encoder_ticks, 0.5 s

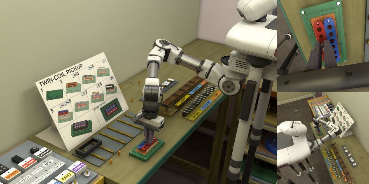R joints -4 106 -93 117 -78 80 29, 439 389 62, 0 1 -100, 100 0 0, 7. Torso joints 662. Base. Camera -175 1440 910, 48 -75 -45, -83 -55 3
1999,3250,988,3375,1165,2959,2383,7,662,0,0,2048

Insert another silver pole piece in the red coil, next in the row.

1993,3232,957,3375,1141,2943,2386,5,660,0,0,2048
